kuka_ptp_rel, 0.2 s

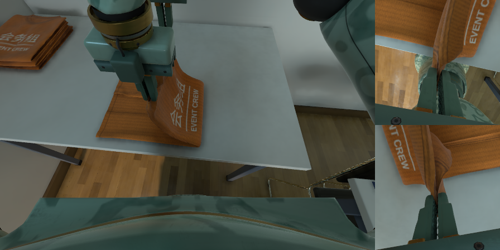R joints 117 -8 -92 48 -117 119 22, 574 57 236, 0 -1 -100, 9 100 -1, 4. L joints 122 28 -87 124 147 -111 126, 366 79 234, 0 0 -100, -10 -100 0, 5. Torso joints 236. Base. Head 0 63. Camera 175 3 469, 45 0 -89, 0 -100 0

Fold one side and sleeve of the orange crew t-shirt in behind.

R: PTP_REL {A1 0.00, A2 -0.94, A3 -0.25, A4 -1.27, A5 -0.02, A6 0.15, A7 -0.45}
R: GRIP(0.0)
L: PTP_REL {A1 -0.21, A2 0.79, A3 0.11, A4 0.41, A5 -0.10, A6 -0.03, A7 -0.32}
L: GRIP(0.0)
SET_base({forward 0.3, left 1.0, turn_left -0.01})
